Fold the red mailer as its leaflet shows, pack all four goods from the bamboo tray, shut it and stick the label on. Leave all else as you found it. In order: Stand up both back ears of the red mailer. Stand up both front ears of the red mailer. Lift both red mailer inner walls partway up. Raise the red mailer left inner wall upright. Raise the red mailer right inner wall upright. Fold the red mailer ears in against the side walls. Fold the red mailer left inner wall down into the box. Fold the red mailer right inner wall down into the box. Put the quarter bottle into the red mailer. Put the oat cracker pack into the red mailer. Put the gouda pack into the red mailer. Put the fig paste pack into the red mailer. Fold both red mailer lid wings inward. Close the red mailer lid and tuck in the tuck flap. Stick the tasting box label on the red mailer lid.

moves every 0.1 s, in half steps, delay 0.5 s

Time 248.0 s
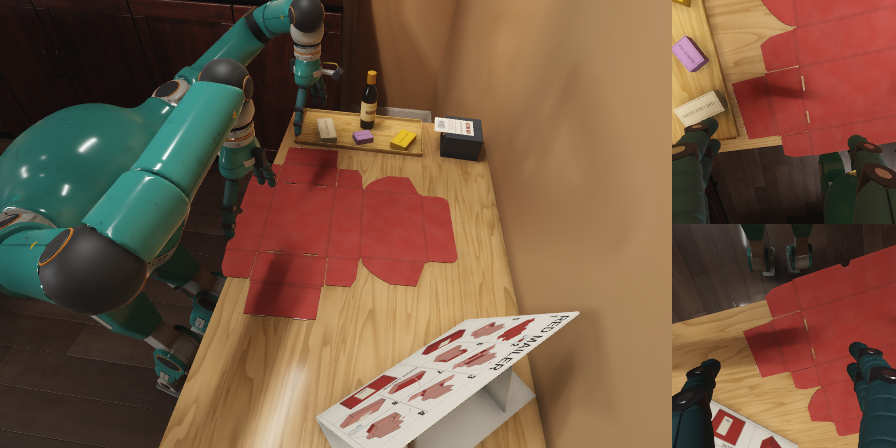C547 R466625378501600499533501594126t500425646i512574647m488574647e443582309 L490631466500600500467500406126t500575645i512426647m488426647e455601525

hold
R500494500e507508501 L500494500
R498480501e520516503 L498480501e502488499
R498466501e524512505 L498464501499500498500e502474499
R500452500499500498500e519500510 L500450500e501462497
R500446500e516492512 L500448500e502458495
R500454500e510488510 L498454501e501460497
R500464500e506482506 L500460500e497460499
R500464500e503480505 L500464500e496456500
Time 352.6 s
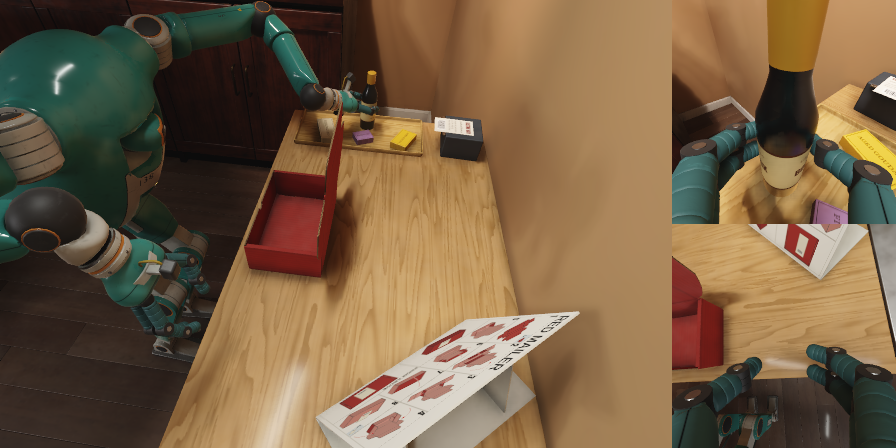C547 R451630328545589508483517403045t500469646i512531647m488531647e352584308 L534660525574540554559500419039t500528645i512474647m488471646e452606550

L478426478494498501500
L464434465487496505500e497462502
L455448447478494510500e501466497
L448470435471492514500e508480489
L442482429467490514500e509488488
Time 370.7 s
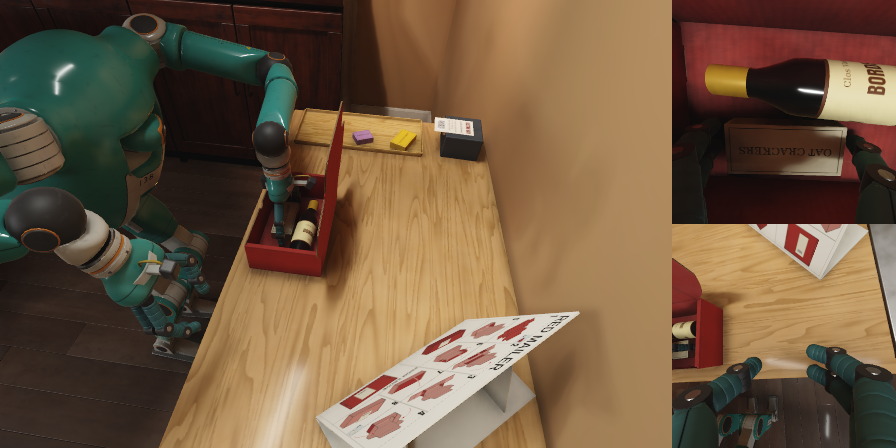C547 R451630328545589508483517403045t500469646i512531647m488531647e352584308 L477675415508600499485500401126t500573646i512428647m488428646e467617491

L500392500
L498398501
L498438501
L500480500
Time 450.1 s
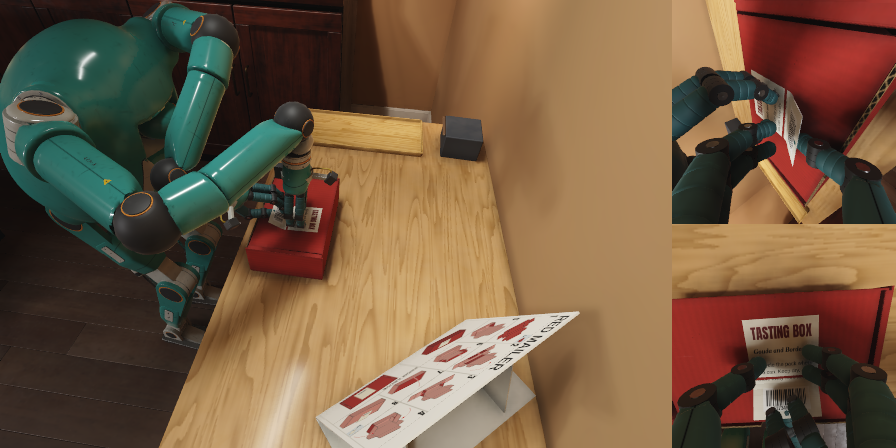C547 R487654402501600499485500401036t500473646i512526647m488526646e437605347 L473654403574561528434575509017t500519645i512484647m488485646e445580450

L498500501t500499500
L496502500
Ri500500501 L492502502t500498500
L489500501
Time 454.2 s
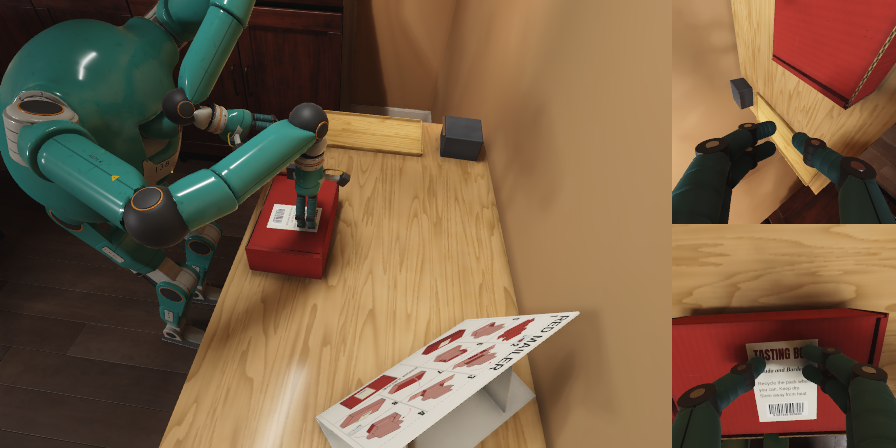C547 R493654401500600500485500401036t500473646i512526646m488526647e439605350 L471638449575557534439579503015t500517646i512484647m488484646e458559477

R479482500
R459472504
R441478510
R433492512e476488472
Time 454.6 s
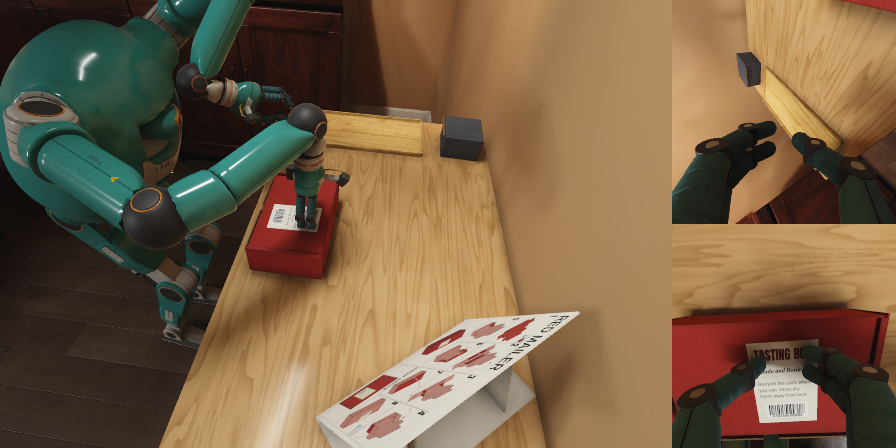C547 R493654401501600500485500401036t500473646i512526646m488526647e439605349 L475632470575553539442582500015t500517646i512484647m488484646e460552494

R439506509
R449514508
R470524503
R489524501
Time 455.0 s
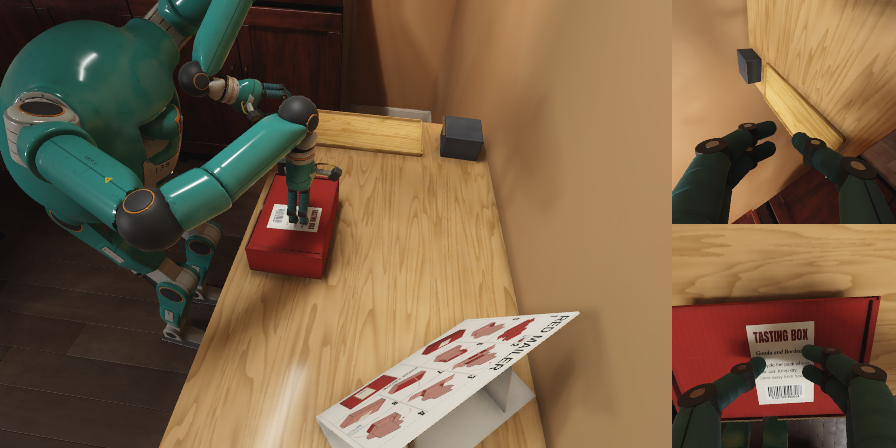C547 R487650401500600500485500401036t500473646i512526647m488526647e438604347 L475632470575553539442582499015t500517646i512484647m488484646e460551496

R498522501
R501516502
hold
hold
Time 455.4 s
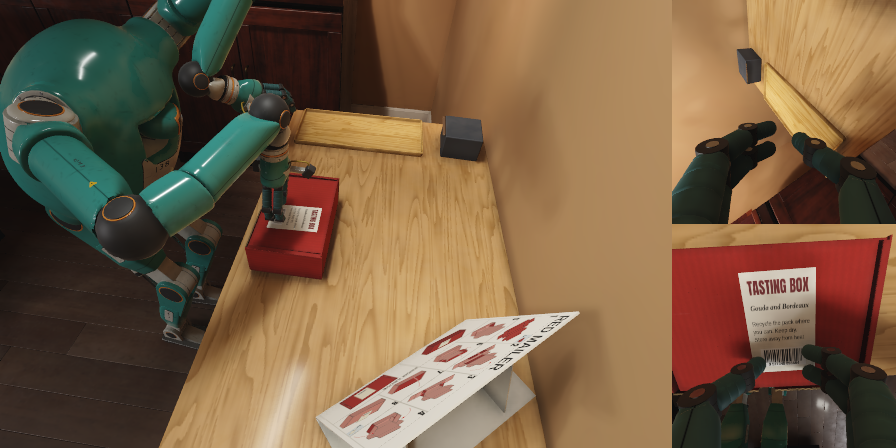C547 R475652403500600500485500401036t500473646i512526647m488526647e433603342 L475632470575553539442582500015t500517646i512484647m488484646e460551495

hold
hold
hold
Ri500499500
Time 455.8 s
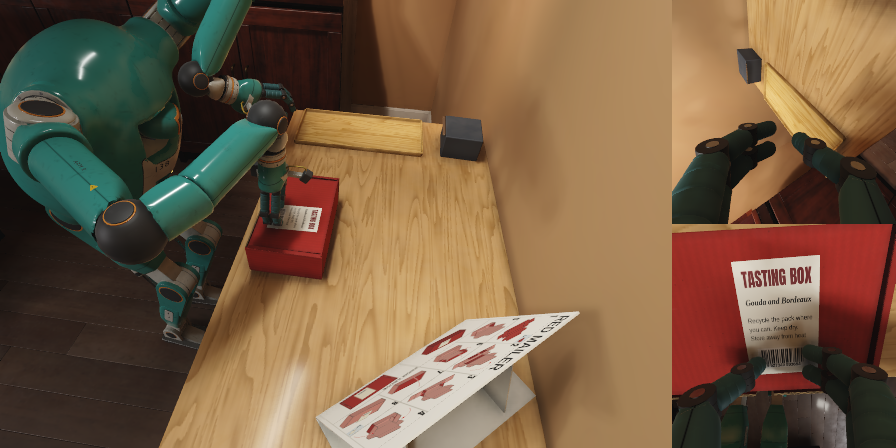C547 R474655403500600500485500401036t500473646i512526647m488526647e433605342 L475632470575553539443582499015t500517646i512484647m488484646e460551495

hold
L502498499
Rt500499500
hold
L501500502
hold
R502502499
R499468498502500499500i500498501
R495430491502500495500
R478422473503500485500i500500501
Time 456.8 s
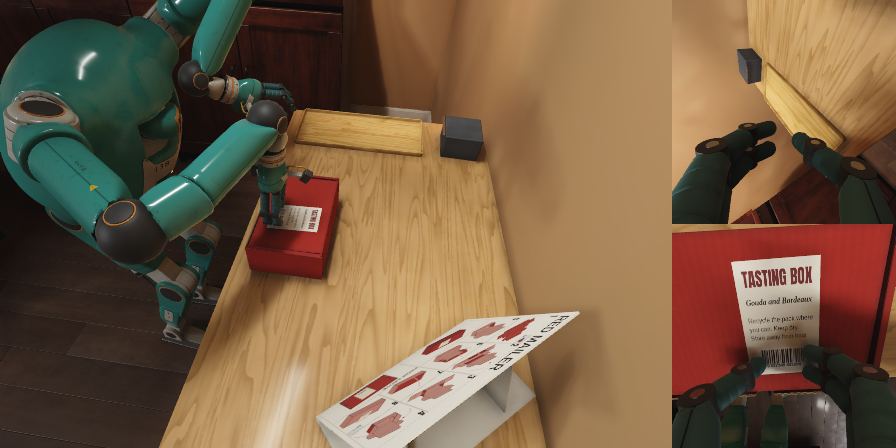C547 R474655403500600500485500401036t500473645i512527646m488526647e433605342 L475632470575553539442582500015t500517646i512484647m488484646e460551495

R461438455504502475500i500501500
R453454444506504469500
R454460441507504467500
R455462443507502467500
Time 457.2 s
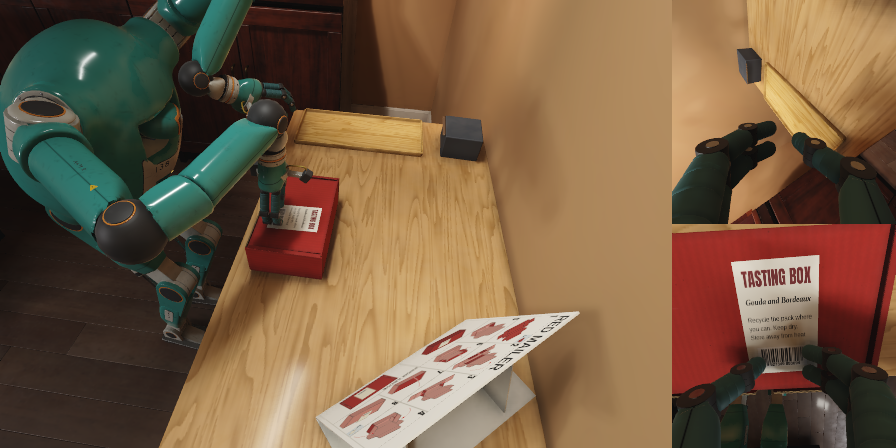C547 R474653403500600500485500401036t500473645i512526647m488526647e433603342 L475632470575553539442582500015t500517646i512484647m488484646e460551496

R452462442507502467500
R453464444506504469500
R455466447505504472500
R473478467504502482500
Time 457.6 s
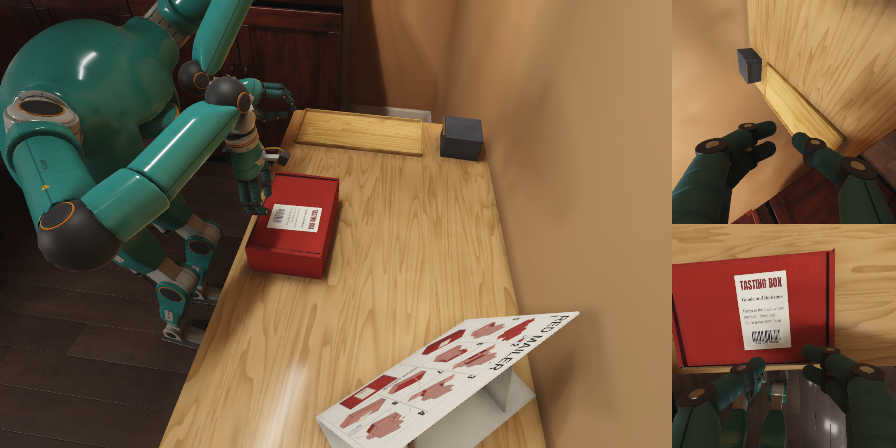C547 R466637393520598503484507402036t500473645i512526647m488526647e413594327 L475631470575553539442582500015t500517646i512484647m488484646e460551496

R490492487
hold
R502502499
R499500498500500500500
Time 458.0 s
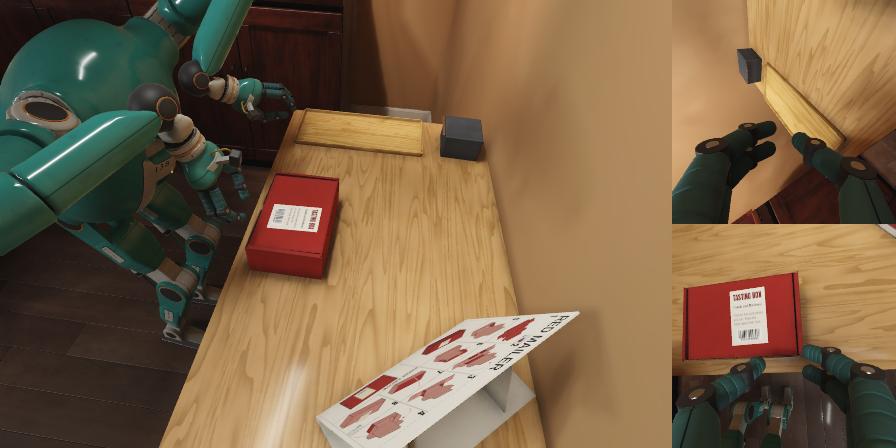C547 R458630383541591507484515402036t500472645i512526647m488526647e389586320 L475632470575553539442582500015t500517646i512484647m488484646e460551496

hold
R500500500
hold
hold
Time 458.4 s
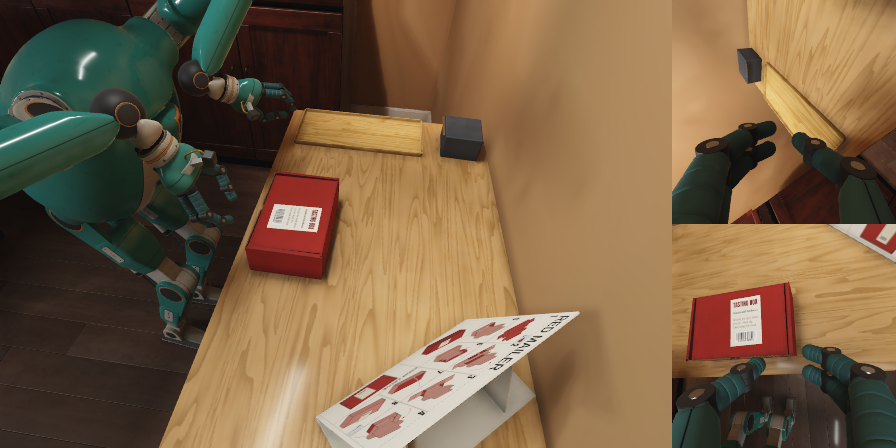C547 R455627379549587508485517403036t500472645i512526647m488526647e374579320 L475632471575553539442582499015t500517646i512484647m488484646e460551496

hold
hold
hold
hold
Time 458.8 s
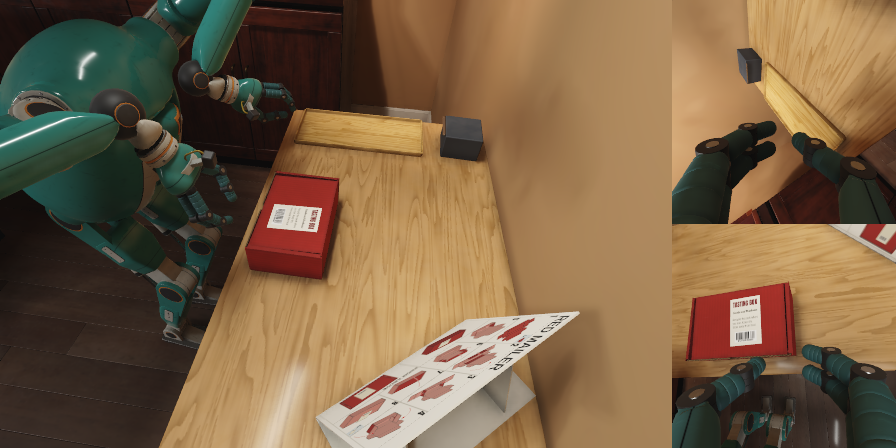C547 R455627379549587508485517403036t500472645i512526647m488526647e374579320 L475631470575553539442582500015t500517646i512484647m488484646e460551496

hold
hold
hold
hold
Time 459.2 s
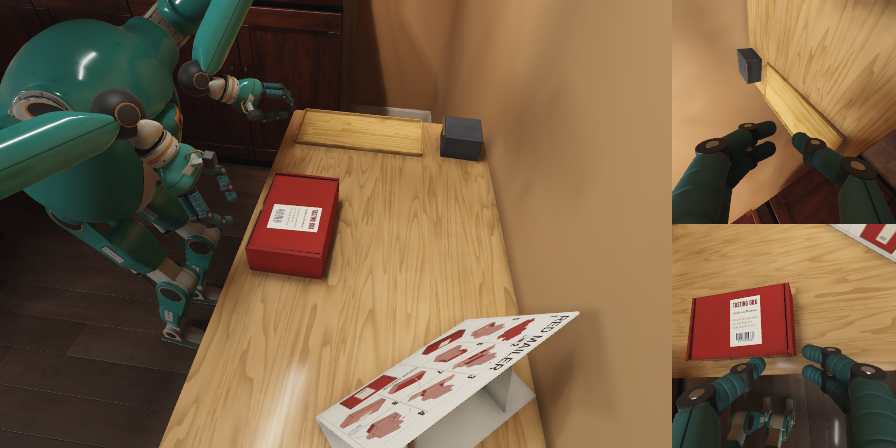C547 R455627379549587508485517403036t500472645i512526647m488526647e374579320 L475632470575553539442582500015t500517646i512484647m488484646e460551496

hold
hold
hold
hold
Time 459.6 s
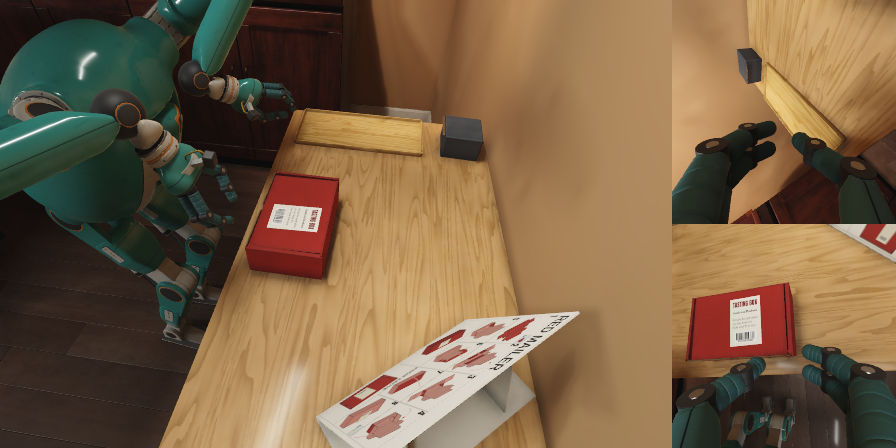C547 R455627379549587508485518403036t500472645i512526647m488526647e374579320 L475632470575553539442582500015t500517646i512484647m488484646e460551496

done
